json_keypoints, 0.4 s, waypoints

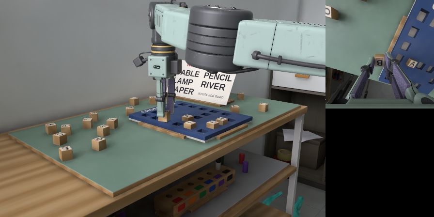R 780 247 95, 0 0 -100, 70 -71 0, 25. Base. Camera -27 574 335, 89 -36 -27, -37 -93 -1
{"arm": {"points": [779.5, 247.0, 215.2, 764.2, 262.7, 95.1, 795.9, 230.8, 95.3]}, "base": [0.0, 0.0, 0.000]}

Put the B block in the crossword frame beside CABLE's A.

{"arm": {"points": [802.1, 204.6, 215.8, 784.4, 204.6, 95.8, 820.5, 204.9, 95.9]}}
